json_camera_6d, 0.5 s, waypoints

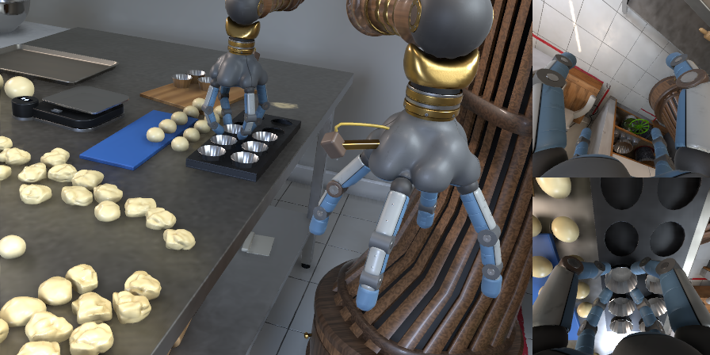R -74 -121 1427, -10 90 43, 46 42 -78, 58, tips 0 -39 178, 37 0 179, 0 38 179, -38 0 178. L 164 91 735, -9 90 42, -86 -28 42, 195, tips 0 110 179, 110 0 179, 0 -110 179, -110 0 179. Base. Camera 543, 9 -90 -42
{"right": {"position": [-0.074, -0.121, 1.427], "rotation": [0.883, -0.123, 0.452, 0.459, 0.425, -0.780], "gripper": 0.058, "thumb": [0.000, -0.039, 0.178], "index": [0.037, 0.000, 0.179], "middle": [0.000, 0.038, 0.179], "ring": [-0.038, 0.000, 0.178]}, "left": {"position": [0.164, 0.091, 0.735], "rotation": [-0.498, 0.328, -0.803, -0.862, -0.283, 0.420], "gripper": 0.195, "thumb": [0.000, 0.110, 0.179], "index": [0.110, 0.000, 0.179], "middle": [0.000, -0.110, 0.179], "ring": [-0.110, 0.000, 0.179]}, "base": [0.000, 0.000, 0.000]}

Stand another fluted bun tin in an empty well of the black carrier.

{"right": {"position": [-0.074, -0.122, 1.427], "rotation": [0.883, -0.122, 0.453, 0.459, 0.424, -0.781], "gripper": 0.060, "thumb": [0.000, -0.040, 0.178], "index": [0.038, 0.000, 0.179], "middle": [0.000, 0.040, 0.179], "ring": [-0.039, 0.000, 0.178]}, "left": {"position": [0.164, 0.091, 0.735], "rotation": [-0.498, 0.328, -0.803, -0.863, -0.282, 0.420], "gripper": 0.195, "thumb": [0.000, 0.110, 0.179], "index": [0.110, 0.000, 0.179], "middle": [0.000, -0.110, 0.179], "ring": [-0.110, 0.000, 0.179]}, "base": [0.000, 0.000, 0.000]}
